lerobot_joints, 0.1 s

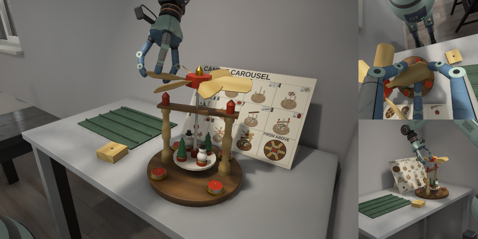R joints -3 33 77 -5 97 -40, 432 5 276, -55 -12 -82, 57 67 -48, 48, tips 0 -33 146, 27 16 146, -29 15 147. Torso joints 279. Base. Camera -17 -358 399, 77 50 -40, 55 -84 1
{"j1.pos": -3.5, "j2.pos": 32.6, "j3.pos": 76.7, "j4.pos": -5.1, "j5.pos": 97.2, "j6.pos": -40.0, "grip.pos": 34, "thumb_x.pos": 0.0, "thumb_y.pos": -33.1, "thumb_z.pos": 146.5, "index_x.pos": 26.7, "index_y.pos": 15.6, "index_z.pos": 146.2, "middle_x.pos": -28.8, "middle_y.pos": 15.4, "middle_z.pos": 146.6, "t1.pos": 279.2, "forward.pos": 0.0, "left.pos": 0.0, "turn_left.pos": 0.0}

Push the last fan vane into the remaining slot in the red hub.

{"j1.pos": -3.3, "j2.pos": 32.6, "j3.pos": 76.7, "j4.pos": -5.2, "j5.pos": 97.2, "j6.pos": -40.2, "grip.pos": 24, "thumb_x.pos": 0.0, "thumb_y.pos": -30.9, "thumb_z.pos": 145.4, "index_x.pos": 25.1, "index_y.pos": 14.4, "index_z.pos": 145.2, "middle_x.pos": -25.8, "middle_y.pos": 13.7, "middle_z.pos": 145.6, "t1.pos": 279.2, "forward.pos": 0.0, "left.pos": 0.0, "turn_left.pos": 0.0}
